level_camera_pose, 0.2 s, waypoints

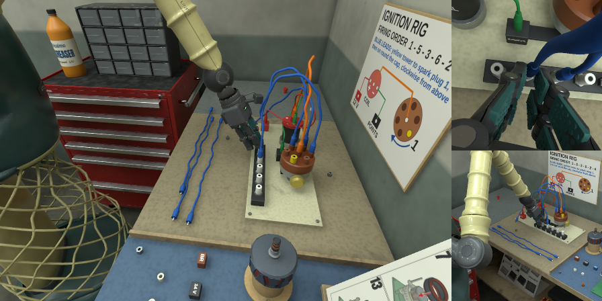R 84 435 607, 46 88 -11, -30 4 -95, 13. Base. Camera 520, -1 61 79, 100 1 0
R521609402546588489470504405013 B500500500

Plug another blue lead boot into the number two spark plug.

R521608402546588489470504405028
